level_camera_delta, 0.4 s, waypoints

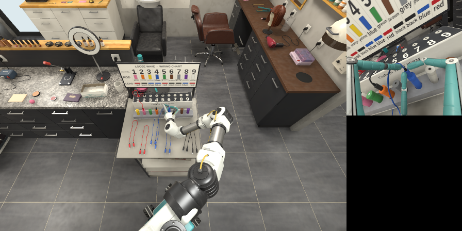R -43 1024 751, -9 31 95, 52 82 -22, 17, tips 0 -14 167, 14 7 167, -13 7 167. Base. Head -42 57. Camera 2044, 0 85 53, 100 0 0

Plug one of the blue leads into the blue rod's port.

R501496485500500500510t500493501i503502501m497502501 B500500500 E500500
